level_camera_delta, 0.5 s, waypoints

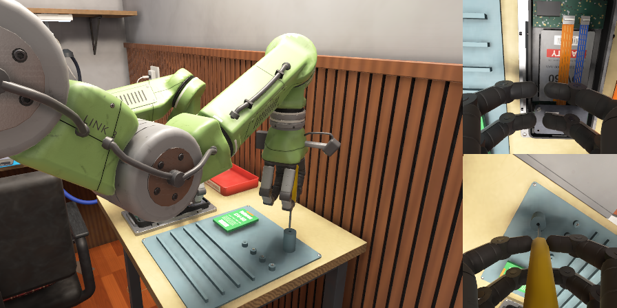R 94 298 560, 0 100 0, -41 0 -91, 11, tips 19 -13 131, 18 13 130, -18 5 129, -18 -5 130. L -113 364 693, -6 100 -4, -54 0 84, 6, tips 18 11 131, 18 -11 130, -18 -11 130, -18 11 130. Base. Camera 1218, 0 34 94, 100 0 0

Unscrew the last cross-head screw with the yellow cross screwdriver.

R501507501500500500489t500509495i501487492m500489494r500511493 L500500499500500500501t500499500i500500500m500500500r500500500 B500500500
